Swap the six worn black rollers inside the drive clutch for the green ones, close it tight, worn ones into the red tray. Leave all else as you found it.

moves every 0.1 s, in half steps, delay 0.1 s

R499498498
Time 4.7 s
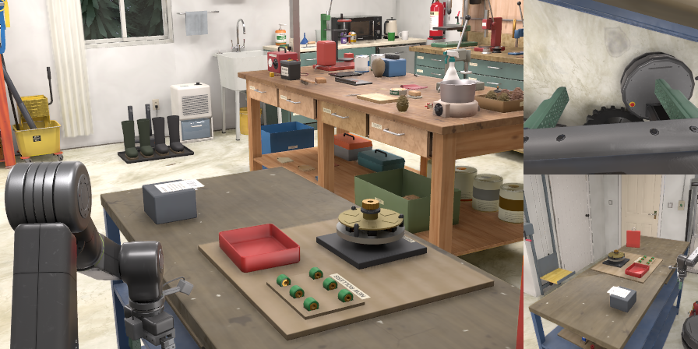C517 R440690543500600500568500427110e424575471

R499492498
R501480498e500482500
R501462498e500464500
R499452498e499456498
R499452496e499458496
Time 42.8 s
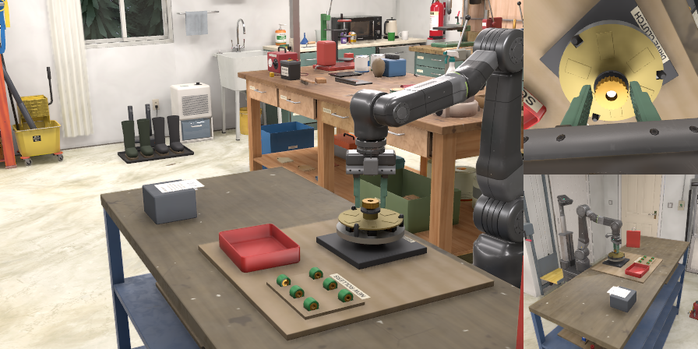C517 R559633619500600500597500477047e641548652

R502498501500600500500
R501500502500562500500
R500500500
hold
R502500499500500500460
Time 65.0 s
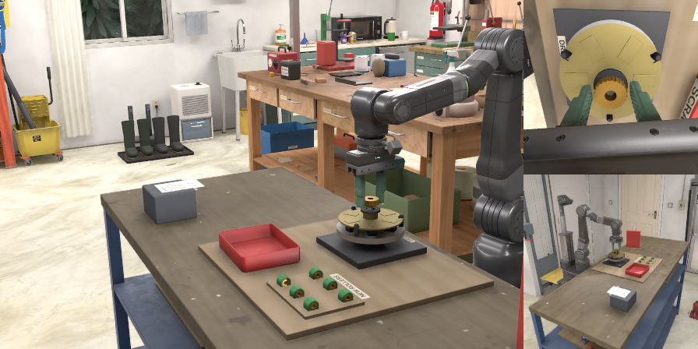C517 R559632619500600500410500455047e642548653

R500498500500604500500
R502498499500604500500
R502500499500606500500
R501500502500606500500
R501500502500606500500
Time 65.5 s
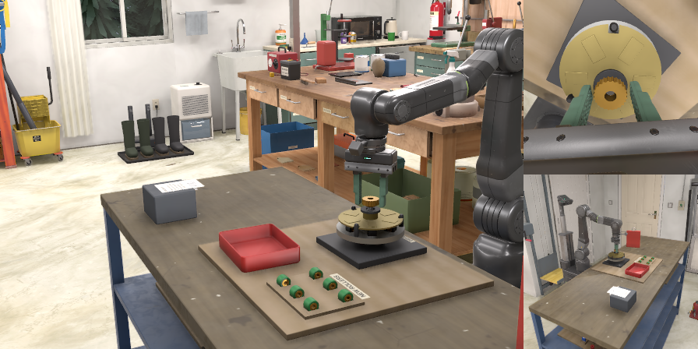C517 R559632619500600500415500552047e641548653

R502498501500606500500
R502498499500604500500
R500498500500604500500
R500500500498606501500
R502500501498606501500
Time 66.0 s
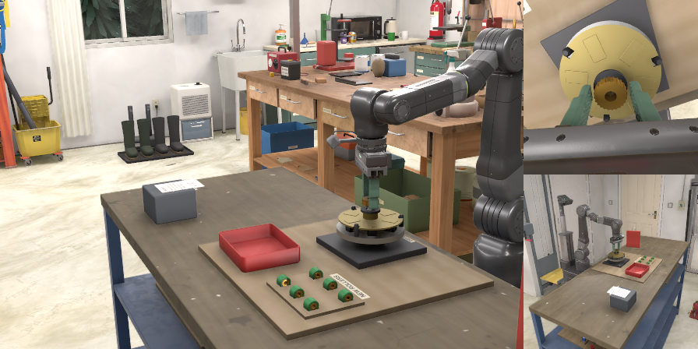C517 R559631619500600501499499600047e641548652

R502500501500606500500
R501500502500604500500
R500498500500604500500
R502498499500606500500
R502500499500606500500
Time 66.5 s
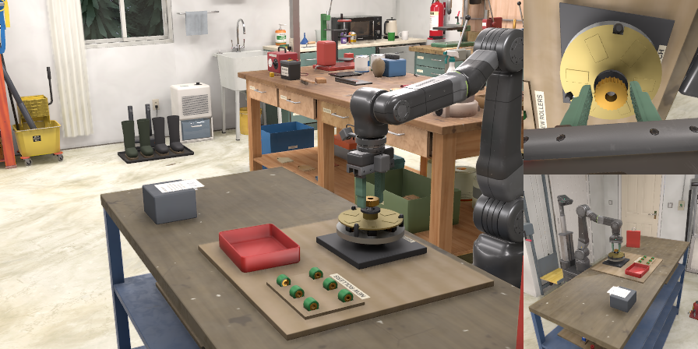C517 R559631619500600500584500554047e641548653

R501500502500582500500
R501498502498538501500
hold
R502500501500500500500
R500500500500500500460
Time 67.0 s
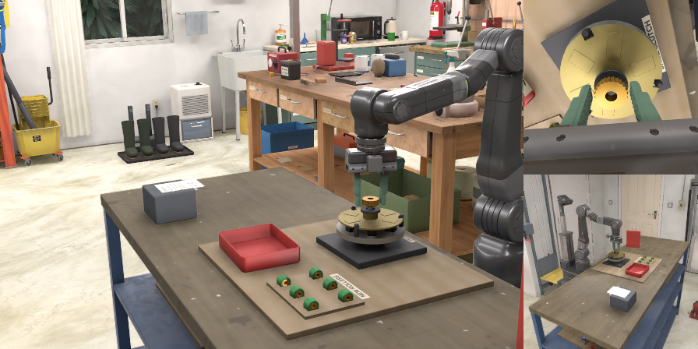C517 R559631619500600500600500509047e642548653

R500500500500500500460
R502500501500500500460
hold
R500498500
R500498500500498500490
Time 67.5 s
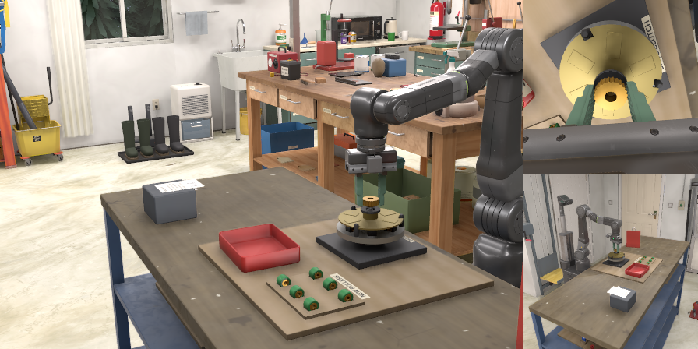C517 R559632619500600500600500509039e642548653

R500496500500490500490
R500492500500476500490
R500490500500450500500
R500490500500420500500
R500490500500400500500
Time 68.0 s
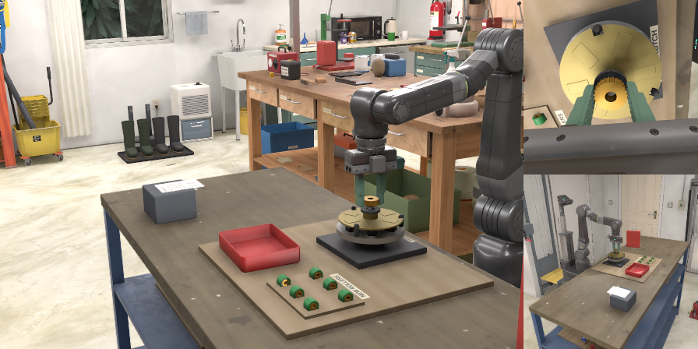C517 R559632619500600500593500537039e642548653

R500490500500394500500
R500490500500394500500
R500490500500396500500
R502490501500396500500
R502490501500394500500
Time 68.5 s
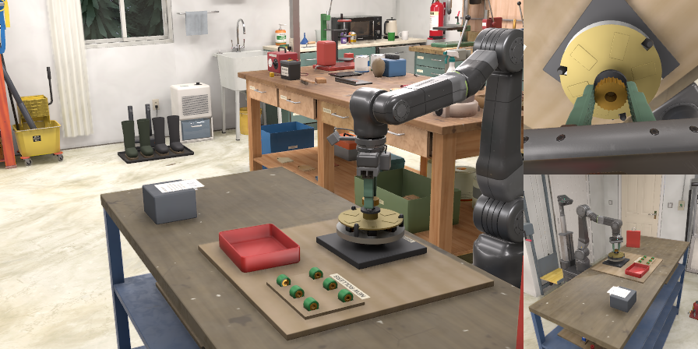C517 R559632619500600500519500598039e641548653

R502490501500394500500
R502490501500394500500
R501490502500394500500
R501490502498394501500
R501492502498394501500
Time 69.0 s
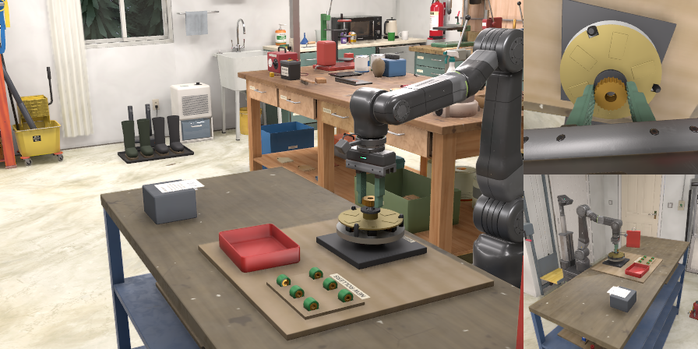C517 R559631619500600500426500567039e641548652

R501492502500394500500
R501492502500396500500
R501492502498396501500
R501492502498394501500
R501498502500394500500
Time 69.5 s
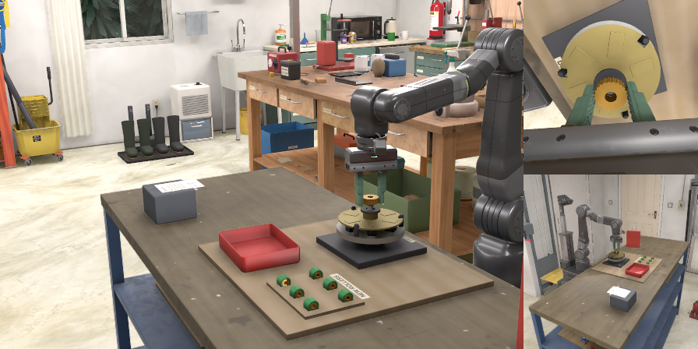C517 R559630619500600500404500473039e642548653

R501500502500394500500
R502500501500394500500
R502500501501396502500
R501500502501396502500
R501500502500394500500
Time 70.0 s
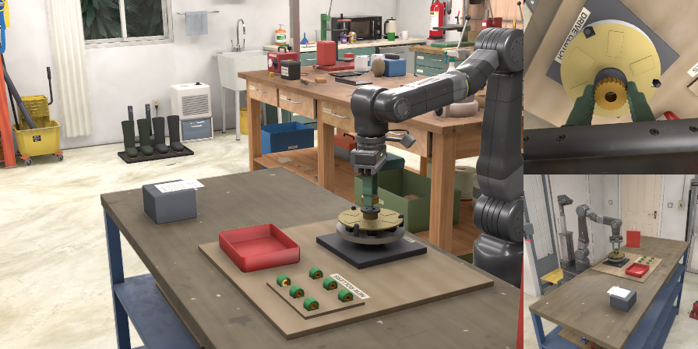C517 R559630619500600500471500404039e642548653

R500500500500394500500
R500498500500418500500
R501498502500462500500
hold
hold
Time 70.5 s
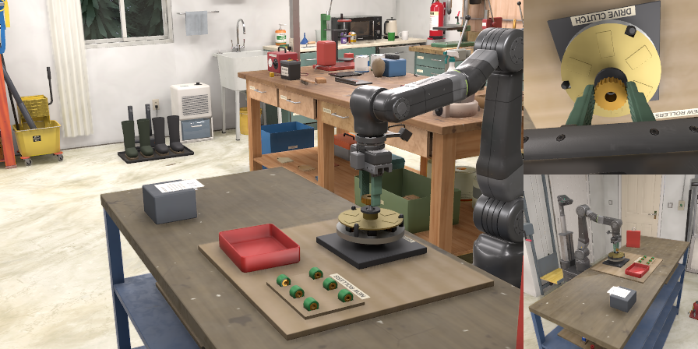C517 R559630619500600500538500407039e642548653

R499484504500502500500
R496470509500506500500
R484478533500516500500
R468496560500526500500
R456514577500532500500
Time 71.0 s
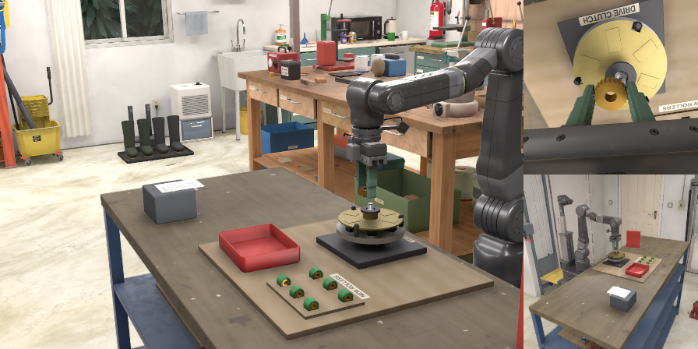C517 R556627624500600500530500404039e642548653

R452528585501536502500
R452538587502538501500
R454546584502538499500
R459562575500538500500
R466576560501536502500
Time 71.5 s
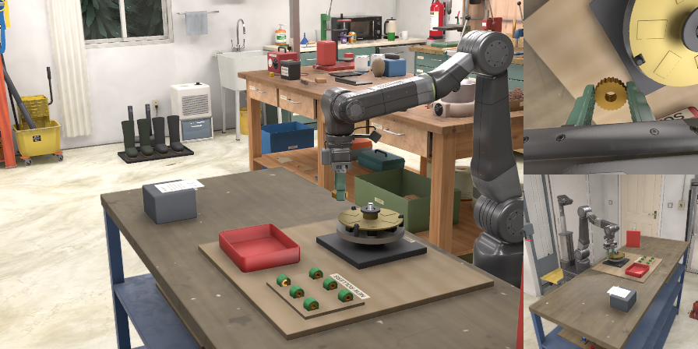C517 R543637647500600499495499400039e632549654

R481584538502530501500
R494582516502520499500
R501562502500510500500
R502538499501502502521
R504518499
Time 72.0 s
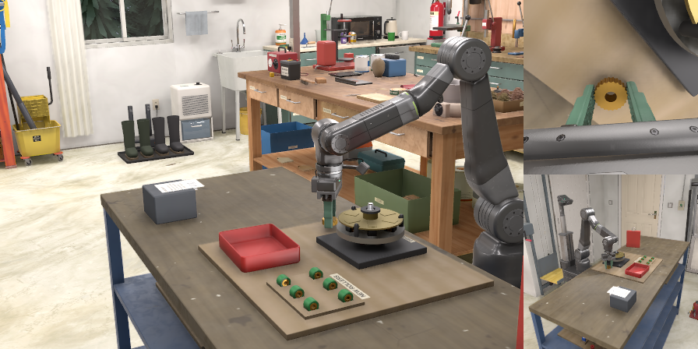C517 R539657654500600500475500403039e620552653

hold
hold
hold
hold
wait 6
R501470498
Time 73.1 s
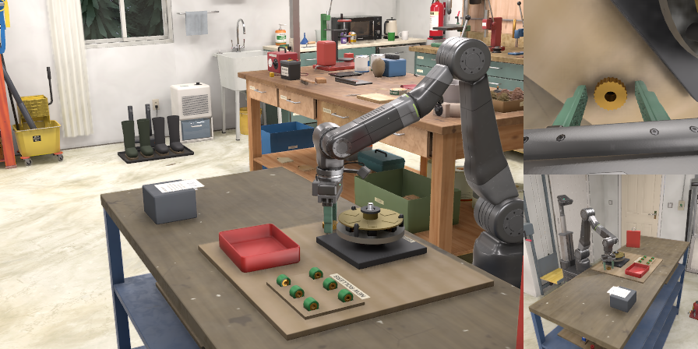C517 R539658654500600500475500403060e619553653

R503440495500502500500
R511418485500512500500
R519408470500524500500
R532416448500530500500
R542432431500530500500
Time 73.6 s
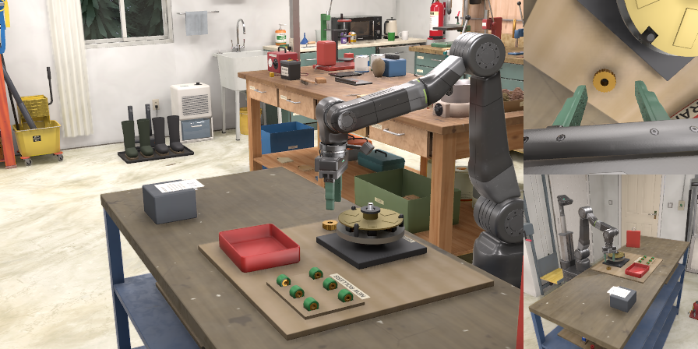C517 R541639649500600500464500407060e627550654

R549448419499528498500
R552458412499528498500
R550468413498528501500
R547480420498526501500
R536496441499522498500
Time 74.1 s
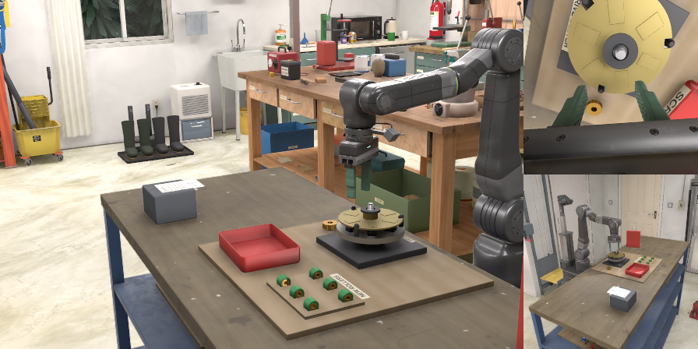C517 R555627626499600500440500420060e640548653

R523510463499514498500
R510512483
R503504497498502501500
hold
hold
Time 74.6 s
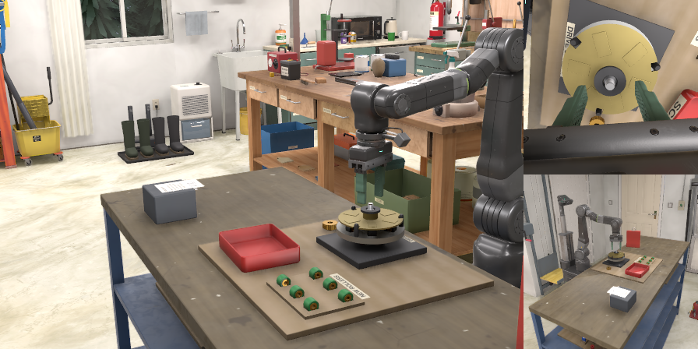C517 R559628619500600500432500426060e642548653

hold
hold
R500500500
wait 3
R501518502
R501534502
R501534502
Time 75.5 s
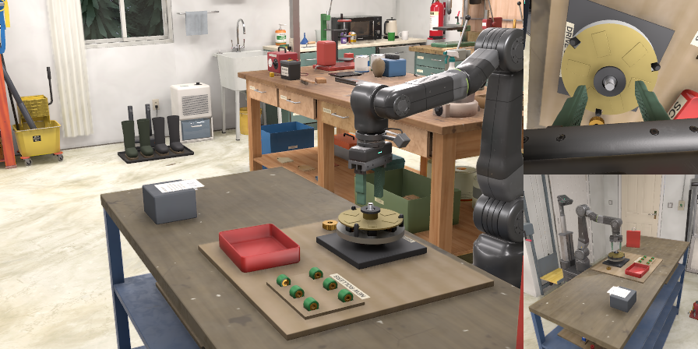C517 R559630619500600500433500426060e642548653

R502526499
R502514499
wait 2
R502500501500500500460
R502500501500500500460
R501498502500500500460
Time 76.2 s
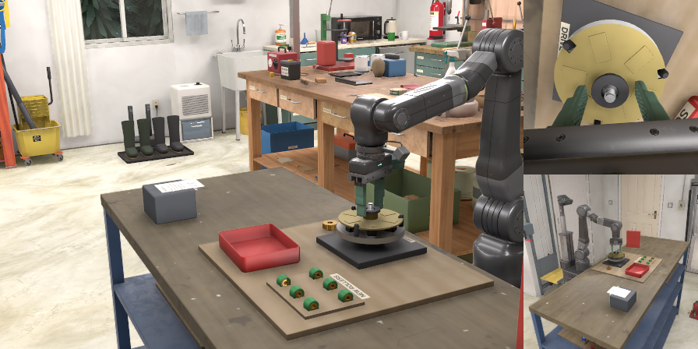C517 R559636619500600500433500426060e640548652

hold
R500500500500500500460
R502500499500500500490
R502500499500500500490
R502500501500500500490
hold
hold
R500500500
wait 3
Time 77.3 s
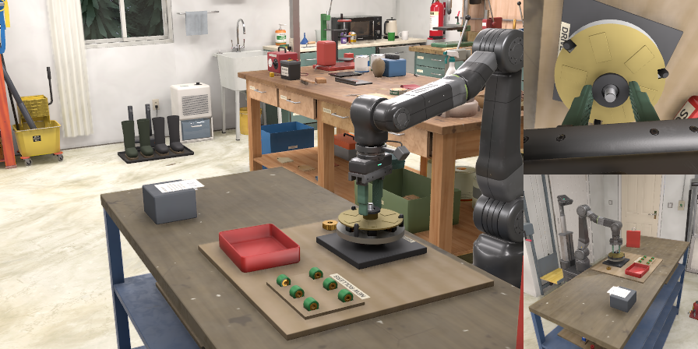C517 R559636619500600500433500426045e640548652

R500482500
R501466502
R498460509500502500500
R492466518500506500500
R478482541500516500500
R465498563500524500500
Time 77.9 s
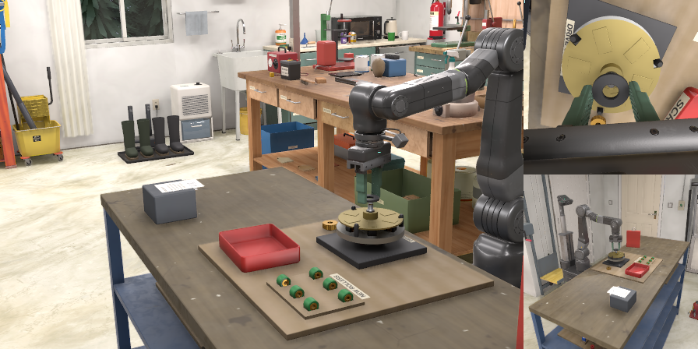C517 R558628621500600500431500428045e642548653

R454508578500528500500
R452516585502528499500
R454526586502530499500
R457538579501530502500
R462556568501530502500
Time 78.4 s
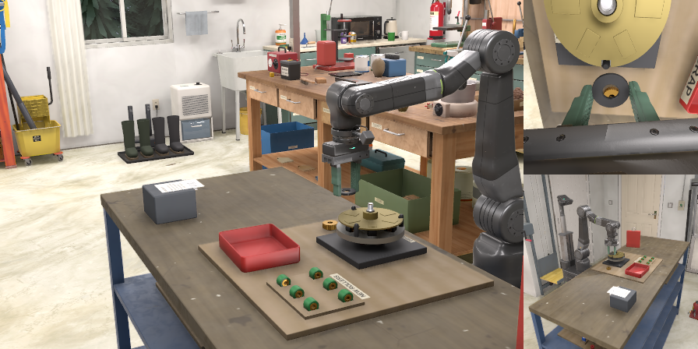C517 R546632641501600500415500448045e634549654

R470572553502530499500
R483578531502526499500
R493574514501520502500
R501554504501512502500
R502534499501504502511
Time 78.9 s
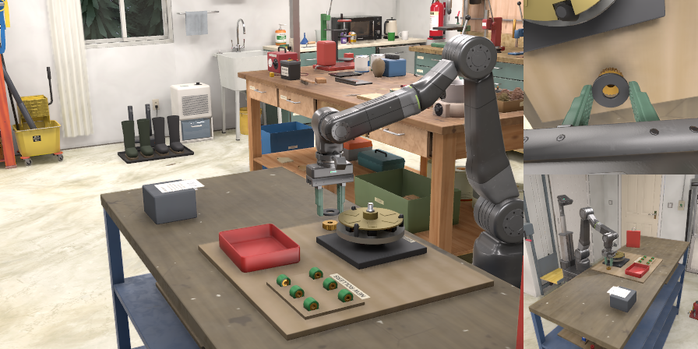C517 R539651654500600500404500471045e622552654

R502514499
R502504499500500500500
hold
hold
hold
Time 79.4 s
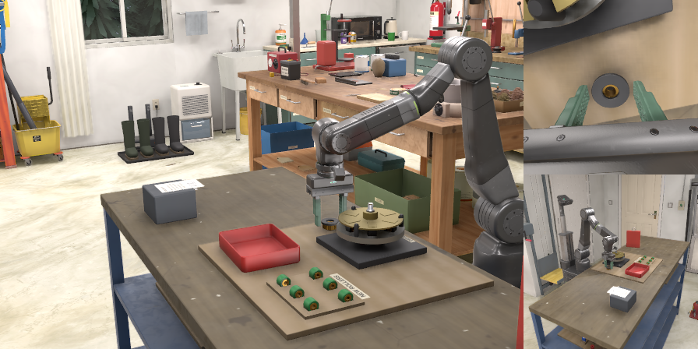C517 R538655654500600500404500473056e620552653

hold
hold
R504498499
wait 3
R502472501500502500500
R505446497500506500500
R514426482500514500500
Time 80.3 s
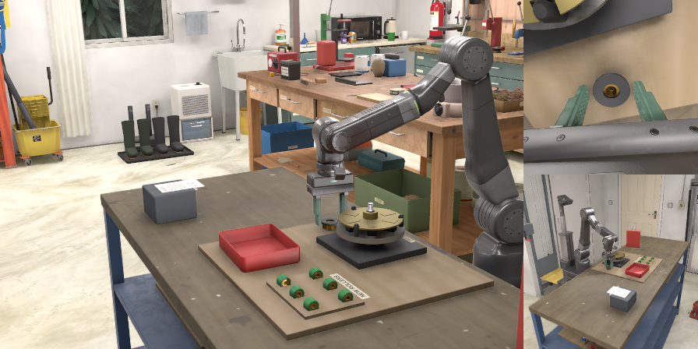C517 R539653654500600500404500474056e621552653

R522418465500522500500
R534426446500528500500
R542442431500528500500
R546454422500526500500
R547462420499526498500
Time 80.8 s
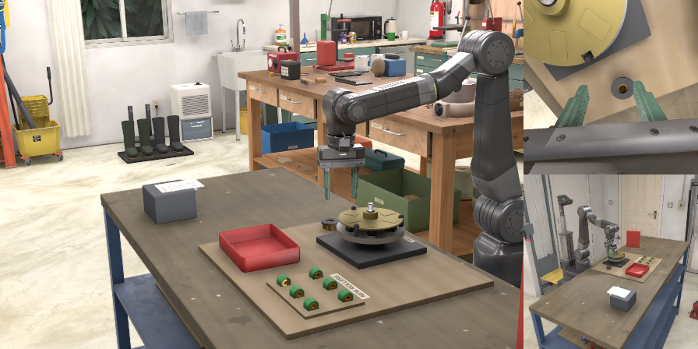C517 R545634642500600500400500494056e634549654

R547470420499528498500
R546478422498526501500
R536496439498520501500
R525516461499514498500
R511538481499508498500
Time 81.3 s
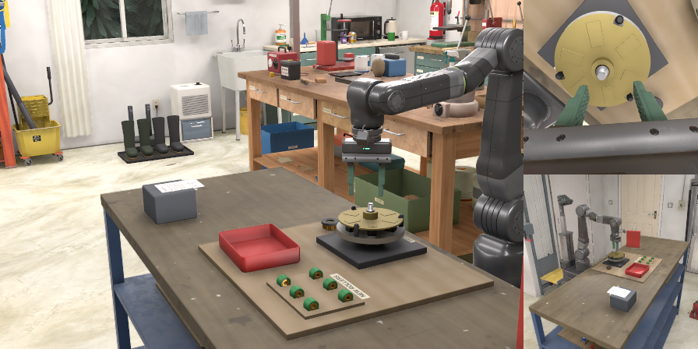C517 R558627621499600500402499518056e642548653

R503552495
R501546502
R501530502
R502514501
hold
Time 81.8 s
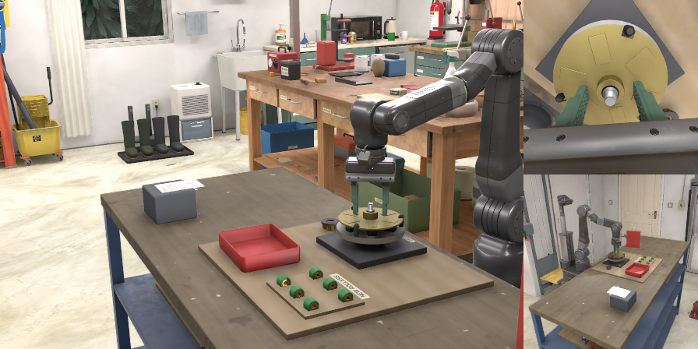C517 R559638619500600500402500522056e640548651

hold
R500498500500500500460
R500498500500500500460
R500500500500500500460
hold
